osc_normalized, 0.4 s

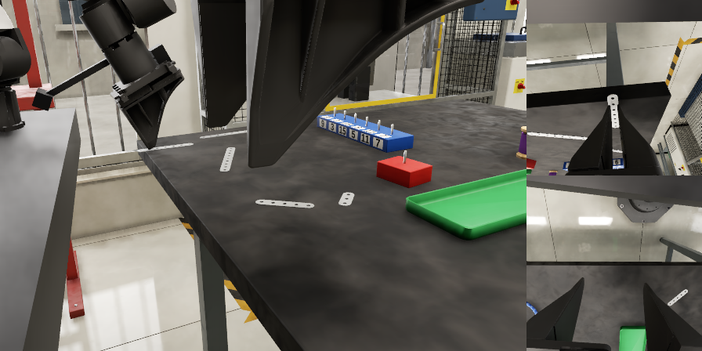R 279 -238 136, 0 2 -100, 0 100 2, 75. L 270 219 14, 44 4 -90, -9 100 0, 8. Camera 216 -453 186, 32 89 -34, 94 -34 -2

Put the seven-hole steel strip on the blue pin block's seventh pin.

[-0.002, -0.001, -0.001, 0.000, 0.000, 0.000, -1.00, 0.000, 0.000, 0.000, 0.000, 0.000, 0.000, 0.68]
